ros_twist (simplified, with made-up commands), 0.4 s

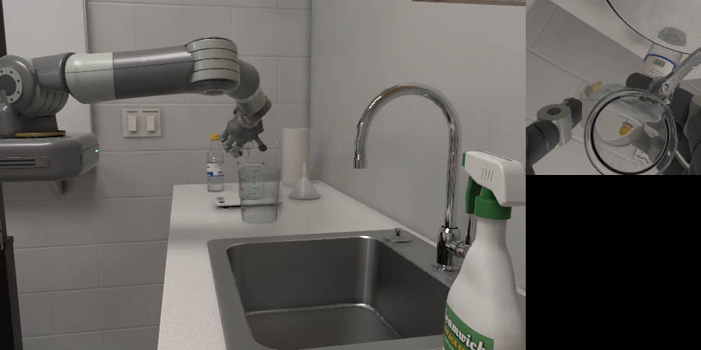R 566 500 1104, -3 88 -47, -88 -24 -41, 54, tips 0 -40 175, 30 20 178, 0 37 178, -30 29 178. Camera 369 -994 1229, 18 97 -16, 98 -18 0

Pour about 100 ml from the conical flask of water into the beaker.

twist: {linear: {x: 0.001, y: -0.007, z: 0.017}, angular: {x: 0.20, y: 0.05, z: 0.00}}
gripper: {position: 0.039}
thumb: {thumb_x: 0.000, thumb_y: 0.000, thumb_z: 0.000}
index: {index_x: 0.000, index_y: 0.000, index_z: 0.000}
middle: {middle_x: 0.000, middle_y: 0.000, middle_z: 0.000}
ring: {ring_x: 0.000, ring_y: 0.000, ring_z: 0.000}
